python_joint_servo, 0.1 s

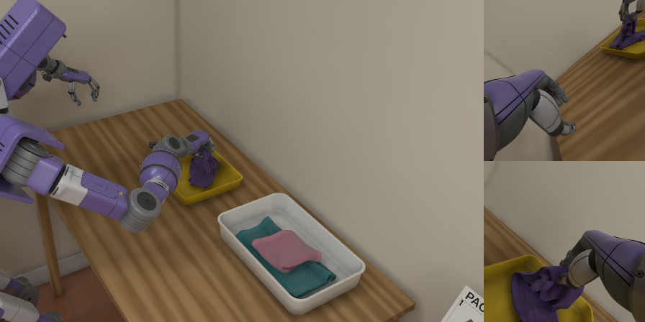R joints 77 35 -56 88 8 -41 54, 701 -134 907, 52 9 -85, 84 14 52, 3, tips 14 34 125, 21 51 126, 9 53 127, -13 48 122. L joints 49 48 2 111 59 -79 -2, 533 313 973, 16 -6 -98, -92 34 -17, 41, tips 15 -19 124, 21 -74 126, 4 -75 125, -12 -75 122. Torso joints 409. Base. Camera -404 -1393 2022, 59 57 -57, 72 -69 5
right.servo_j([1.346, 0.617, -0.986, 1.543, 0.147, -0.722, 0.942])
right.gripper.move(0.003)
right.move_thumb(0.014, 0.034, 0.125)
right.move_index(0.021, 0.051, 0.126)
right.move_middle(0.009, 0.053, 0.127)
right.move_ring(-0.013, 0.048, 0.122)
left.servo_j([0.859, 0.844, 0.037, 1.944, 1.035, -1.379, -0.036])
left.gripper.move(0.041)
left.move_thumb(0.015, -0.019, 0.124)
left.move_index(0.021, -0.074, 0.126)
left.move_middle(0.004, -0.075, 0.125)
left.move_ring(-0.012, -0.075, 0.122)
torso.move(0.409)
base.move(0.000, 0.000, 0.000)

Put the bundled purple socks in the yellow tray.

right.servo_j([1.158, 0.650, -0.908, 1.636, -0.145, -0.642, 1.111])
right.gripper.move(0.000)
right.move_thumb(0.021, 0.075, 0.103)
right.move_index(0.018, 0.025, 0.113)
right.move_middle(0.005, 0.039, 0.119)
right.move_ring(-0.013, 0.047, 0.122)
left.servo_j([0.859, 0.845, 0.037, 1.944, 1.034, -1.379, -0.035])
left.move_thumb(0.015, -0.018, 0.124)
left.move_index(0.021, -0.075, 0.125)
